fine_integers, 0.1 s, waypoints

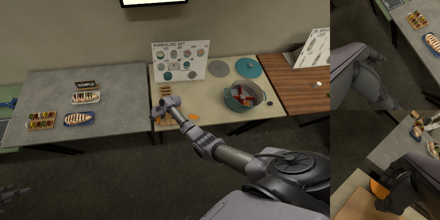R 507 -183 42, 0 0 -100, 42 91 0, 40, tips 15 19 124, 23 75 125, 5 75 125, -11 40 66, -27 38 59. L 426 385 446, 3 -51 -86, -47 -77 44, 96, tips 15 12 123, 26 -105 124, 5 -106 125, -16 -106 122, -40 -102 103. Base. Head -35 66. Camera 209 -34 933, 33 -23 -91, -57 -82 0
50731,-18310,4216,-6723,-30671,-11,4046,1457,1928,12403,2299,7479,12536,500,7471,12548,-1129,3990,6572,-2703,3751,5919,42597,38467,44557,25445,-6207,2142,9600,1503,1200,12308,2592,-10546,12443,500,-10623,12529,-1612,-10636,12168,-3973,-10205,10317,0,0,0,-6123,11520

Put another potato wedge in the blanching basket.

50851,-18151,3840,-6730,-30685,-10,3996,1465,1905,12405,2253,7488,12532,500,7476,12545,-1153,4035,6510,-2717,3733,5902,42696,38489,44633,25465,-6124,2171,9600,1500,1195,12310,2592,-10540,12445,500,-10616,12531,-1612,-10634,12168,-3972,-10201,10319,-2,2,0,-6029,11501
